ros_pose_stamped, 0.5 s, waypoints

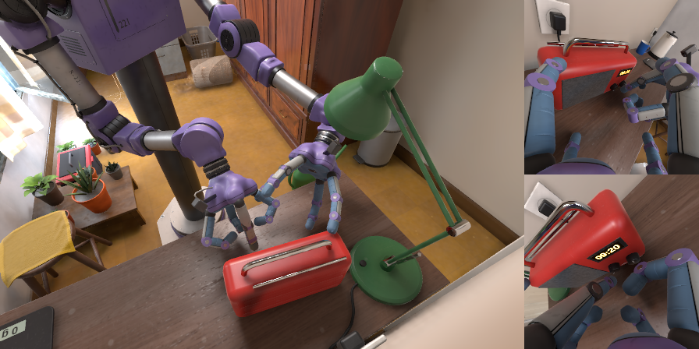R 640 -334 88, 65 -37 -67, -58 33 -74, 14, tips 0 0 179, 34 0 132, 0 34 132, -34 0 132. L 693 -230 128, -7 -91 -40, -39 -35 85, 195, tips 0 110 179, 111 -1 178, 0 -110 179, -110 0 179. Camera 809 -563 650, -33 57 -75, 88 47 -3
right_pose: {position: {x: 0.6402, y: -0.3341, z: 0.0883}, orientation: {x: -0.460, y: 0.789, z: -0.352, w: 0.205}}
right_gripper: {position: 0.0145}
right_thumb: {thumb_x: 0.0000, thumb_y: 0.0001, thumb_z: 0.1789}
right_index: {index_x: 0.0345, index_y: 0.0002, index_z: 0.1320}
right_middle: {middle_x: 0.0001, middle_y: 0.0342, middle_z: 0.1323}
right_ring: {ring_x: -0.0344, ring_y: -0.0001, ring_z: 0.1320}
left_pose: {position: {x: 0.6932, y: -0.2302, z: 0.1282}, orientation: {x: 0.817, y: -0.184, z: 0.080, w: 0.541}}
left_gripper: {position: 0.1954}
left_thumb: {thumb_x: 0.0000, thumb_y: 0.1099, thumb_z: 0.1788}
left_index: {index_x: 0.1110, index_y: -0.0009, index_z: 0.1783}
left_middle: {middle_x: 0.0000, middle_y: -0.1098, middle_z: 0.1788}
left_ring: {ring_x: -0.1098, ring_y: 0.0000, ring_z: 0.1788}

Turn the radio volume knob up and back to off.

right_pose: {position: {x: 0.6572, y: -0.3527, z: 0.0885}, orientation: {x: -0.457, y: 0.791, z: -0.352, w: 0.204}}
right_thumb: {thumb_x: 0.0000, thumb_y: 0.0003, thumb_z: 0.1784}
right_index: {index_x: 0.0346, index_y: 0.0003, index_z: 0.1319}
right_middle: {middle_x: 0.0000, middle_y: 0.0337, middle_z: 0.1330}
right_ring: {ring_x: -0.0343, ring_y: -0.0004, ring_z: 0.1324}
left_pose: {position: {x: 0.6879, y: -0.2275, z: 0.1186}, orientation: {x: 0.825, y: -0.165, z: 0.053, w: 0.538}}
left_thumb: {thumb_x: 0.0000, thumb_y: 0.1098, thumb_z: 0.1788}
left_index: {index_x: 0.0925, index_y: -0.0177, index_z: 0.1824}
left_middle: {middle_x: 0.0000, middle_y: -0.1099, middle_z: 0.1788}
